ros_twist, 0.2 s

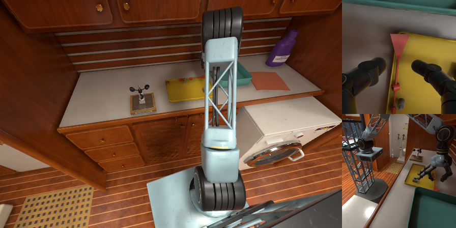R 821 -371 1003, 16 -11 -98, -98 6 -17, 39, tips 0 -32 176, 30 125 157, 0 30 178, -30 125 157. Base. Camera 13 179 1592, 60 -20 -77, -32 -95 0

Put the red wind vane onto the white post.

twist: {linear: {x: 0.031, y: -0.090, z: -0.017}, angular: {x: 0.04, y: -0.01, z: -0.26}}
gripper: {position: 0.039}
thumb: {thumb_x: 0.000, thumb_y: 0.000, thumb_z: 0.000}
index: {index_x: 0.000, index_y: 0.000, index_z: 0.000}
middle: {middle_x: 0.000, middle_y: 0.000, middle_z: 0.000}
ring: {ring_x: 0.000, ring_y: 0.000, ring_z: 0.000}
cmd_vel: {linear: {x: 0.000, y: 0.000}, angular: {z: 0.00}}
